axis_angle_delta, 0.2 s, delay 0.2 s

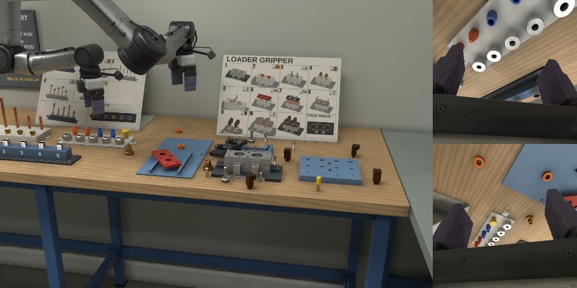R 483 -123 195, 0 0 -100, 0 -100 0, 94. L 201 -11 125, 0 0 -100, 0 -100 0, 94. Base. Camera -166 -1557 573, 44 82 -36, 88 -48 0

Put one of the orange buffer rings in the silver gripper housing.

right position: 0.0 -0.1 0.0; rotation: 0.66 -0.73 -0.20 0.1
left position: 0.0 0.0 0.0; rotation: 0.81 -0.57 -0.16 0.1
base: 3.1 -2.6 12.1
